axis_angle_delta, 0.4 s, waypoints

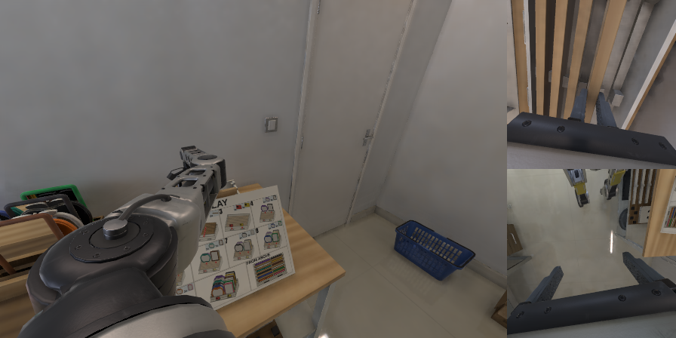R 324 -110 404, 0 0 -100, 0 100 0, 110. L 249 747 122, 0 0 -100, 18 98 0, 18. Base. Head 55 25. Camera 93 76 562, 52 74 -42, 82 -57 0

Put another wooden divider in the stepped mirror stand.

right position: 0.0 0.0 0.0
left position: -0.1 0.0 -2.0; rotation: 0.11 0.99 0.01 0.1; gripper: 0.0
base: 0.0 0.0 0.0
